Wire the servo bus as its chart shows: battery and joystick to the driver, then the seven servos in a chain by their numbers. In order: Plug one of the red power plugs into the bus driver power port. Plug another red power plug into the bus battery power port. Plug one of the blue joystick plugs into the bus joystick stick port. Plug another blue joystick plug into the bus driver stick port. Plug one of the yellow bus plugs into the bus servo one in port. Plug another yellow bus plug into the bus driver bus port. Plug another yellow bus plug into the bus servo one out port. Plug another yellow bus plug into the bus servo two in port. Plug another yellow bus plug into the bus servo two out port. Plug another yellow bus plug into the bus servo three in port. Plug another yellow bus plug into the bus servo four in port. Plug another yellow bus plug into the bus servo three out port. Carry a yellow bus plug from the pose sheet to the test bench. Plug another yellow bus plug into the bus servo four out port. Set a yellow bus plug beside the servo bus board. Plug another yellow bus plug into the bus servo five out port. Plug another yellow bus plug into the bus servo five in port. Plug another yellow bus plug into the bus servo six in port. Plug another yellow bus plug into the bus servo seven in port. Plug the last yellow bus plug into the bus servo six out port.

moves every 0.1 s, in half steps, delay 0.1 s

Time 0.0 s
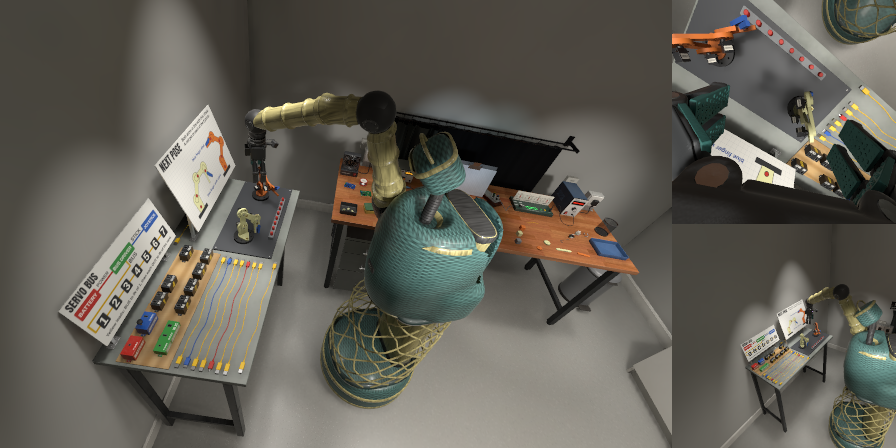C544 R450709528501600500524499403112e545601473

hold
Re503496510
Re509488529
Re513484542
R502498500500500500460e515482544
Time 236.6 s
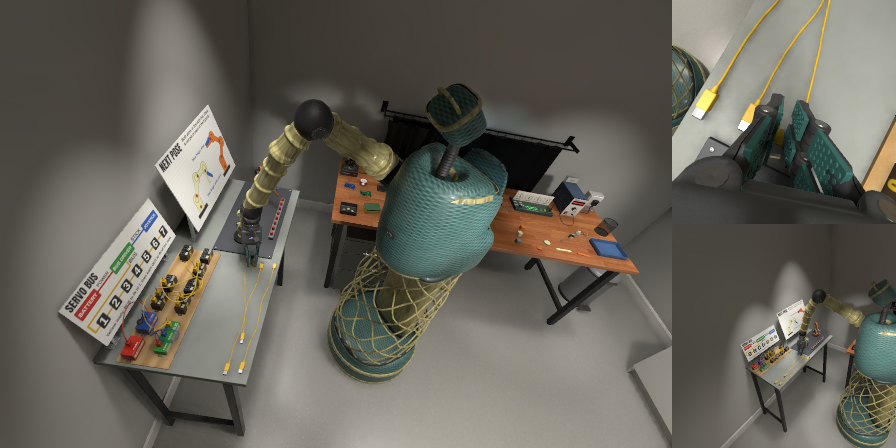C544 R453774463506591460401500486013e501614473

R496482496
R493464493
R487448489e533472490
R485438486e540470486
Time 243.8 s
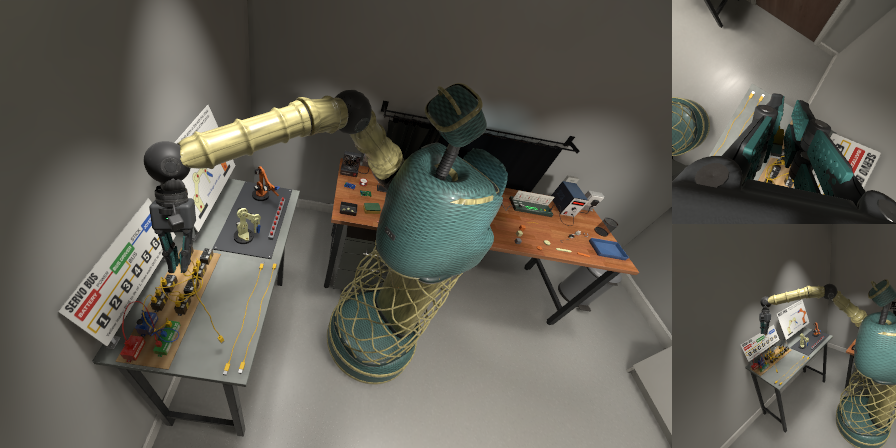C544 R431659371506592460401500485013e525600463

hold
hold
hold
hold
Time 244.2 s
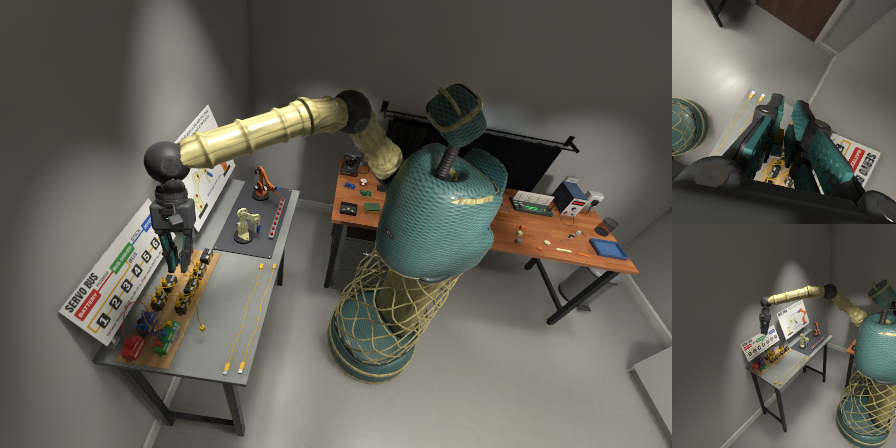C544 R431659371506592460401500485013e525600463

hold
hold
hold
hold
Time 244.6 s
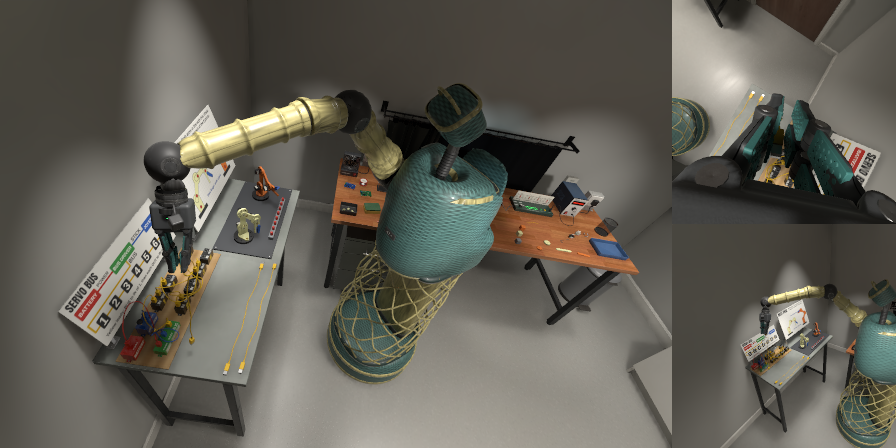C544 R431659371506592460401500485013e525600463

hold
hold
hold
hold
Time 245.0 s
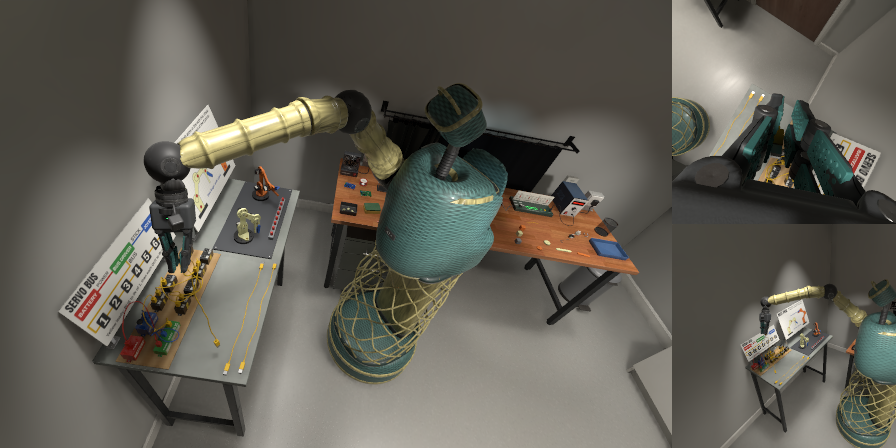C544 R431659371506592460401500485013e525600463

hold
hold
hold
hold
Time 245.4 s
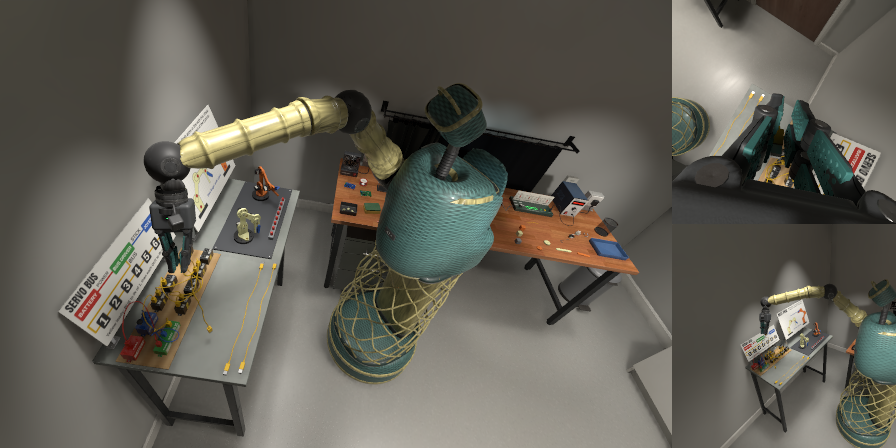C544 R431659371506592460401500485013e525600463

hold
hold
hold
hold
